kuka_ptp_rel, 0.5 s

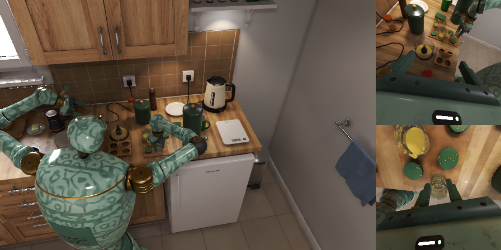R joints 102 47 -96 110 122 -103 -126, 471 -210 46, 1 0 -100, 66 -76 1, 39. L joints 131 72 -99 119 -72 64 146, 455 192 279, 33 -71 -62, -89 -45 5, 110. Torso joints 298. Base. Camera -591 -523 1215, 74 10 -67, 16 -99 2

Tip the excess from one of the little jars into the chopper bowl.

R: PTP_REL {A1 0.08, A2 -0.12, A3 -0.06, A4 -0.18, A5 0.15, A6 -0.12, A7 0.21}
R: GRIP(56.5)
